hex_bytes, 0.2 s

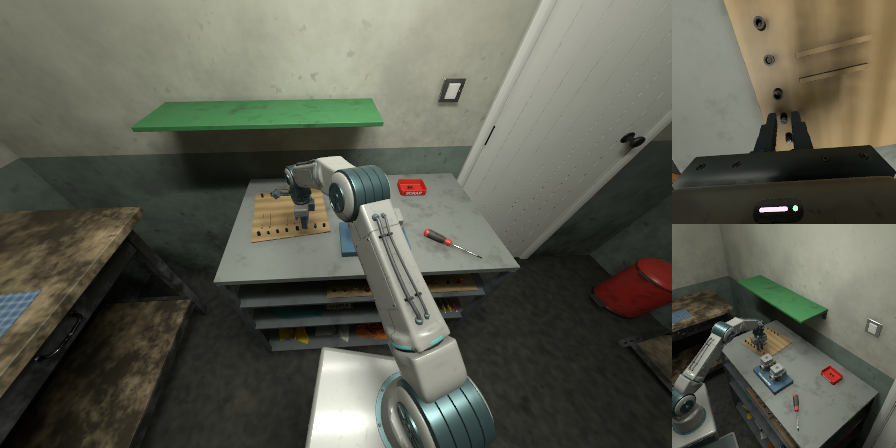R -123 634 615, 0 100 0, -5 0 100, 18. Camera 671, 0 72 69, 100 0 0

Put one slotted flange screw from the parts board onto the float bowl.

801800807800800800FF4
